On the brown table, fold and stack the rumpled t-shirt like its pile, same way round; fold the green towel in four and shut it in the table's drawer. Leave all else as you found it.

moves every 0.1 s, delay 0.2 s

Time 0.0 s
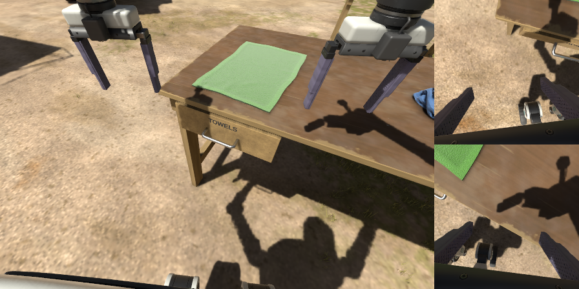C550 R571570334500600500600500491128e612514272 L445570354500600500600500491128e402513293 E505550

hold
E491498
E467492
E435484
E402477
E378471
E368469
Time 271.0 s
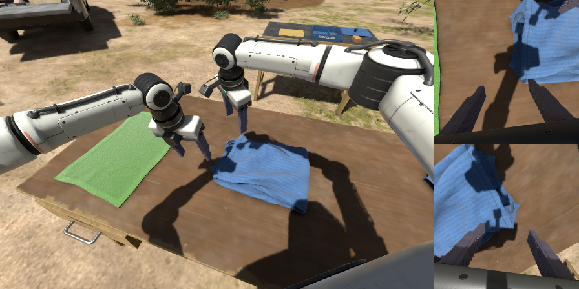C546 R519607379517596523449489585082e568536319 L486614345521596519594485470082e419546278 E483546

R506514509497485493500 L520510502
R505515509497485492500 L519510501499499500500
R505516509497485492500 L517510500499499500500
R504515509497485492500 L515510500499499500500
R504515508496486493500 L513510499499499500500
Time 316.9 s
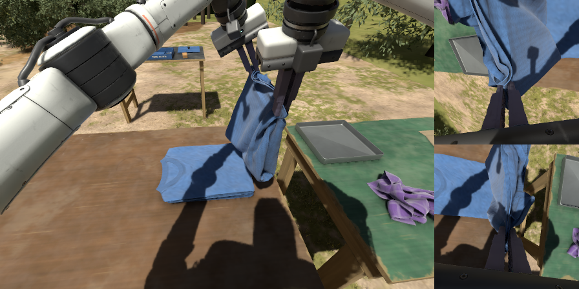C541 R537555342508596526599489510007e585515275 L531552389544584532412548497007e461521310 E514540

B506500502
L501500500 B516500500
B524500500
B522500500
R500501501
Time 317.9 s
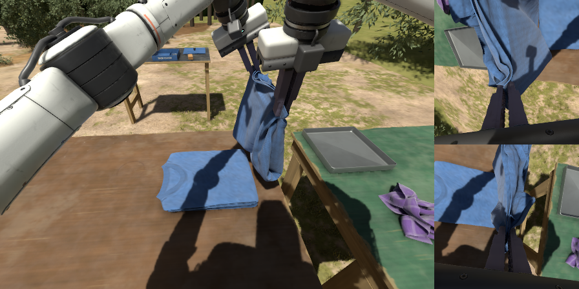C541 R537555342508596527599489510007e585515276 L531552389544584532412547497007e460521310 E514540

hold
hold
hold
hold
hold
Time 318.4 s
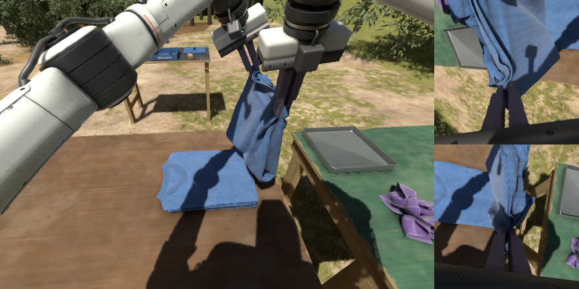C541 R537555342508596527599489510007e585515276 L531552389544584532412547497007e460521310 E514540

hold
L500500500
hold
hold
hold
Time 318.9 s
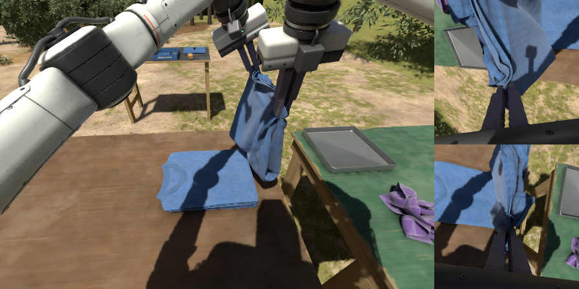C541 R537555342508596527599489510007e585515276 L531552389544584532412548497007e460521310 E514540

hold
hold
hold
hold
hold
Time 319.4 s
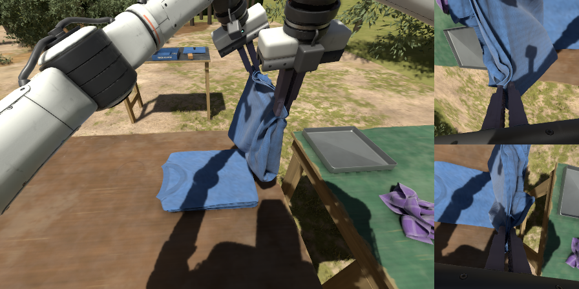C541 R537555342508596527599489510007e585515276 L531552389544584532412548497007e460521310 E514540

hold
R498502500499501501500 L500502501500501499500
R496505501497501501500 L500505501501503499500
R493508502495502501500 L500508502501505498500
R491510502494503502500 L501510502501507497500
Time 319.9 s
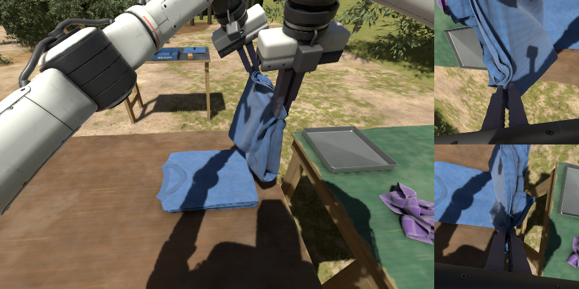C541 R537556342507597524599491509007e584516277 L531553389546583531412548499007e459522311 E514540

R490511502493503503500 L500511503501507497500
R490511502493503503500 L501510502501507497500
R491511502493504502500 L501511502501507497500
R491511502494504502500 L501511502501507497500
R490510503494503503500 L501511502501507497500
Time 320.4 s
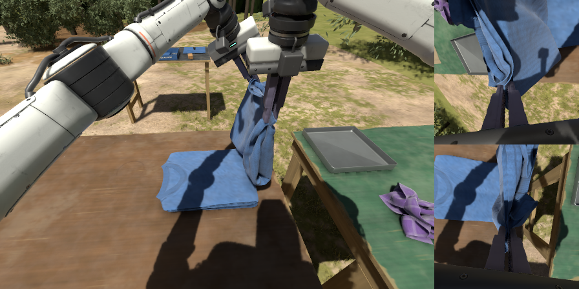C541 R531562343504599511600496503007e575518281 L532559391554580526416553511007e457527312 E514540

R491510503494503503500 L501510502501507497500
R492508502495503502500 L501508502501506498500
R494506501496502501500 L500506501500504499500
L500503500
hold
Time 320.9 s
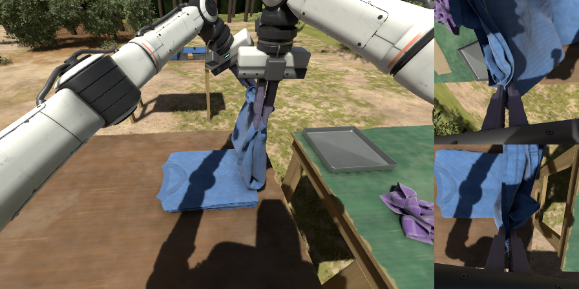C541 R527567344500600500600500498007e565521283 L532564391560578520420556521007e460529312 E514540

hold
hold
hold
hold
L500499501
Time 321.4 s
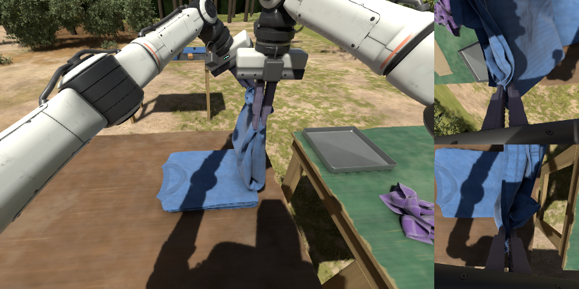C541 R527567344500600500600500498007e565521283 L532565391560578520420556522007e460529312 E514540

hold
hold
L500499500
hold
hold
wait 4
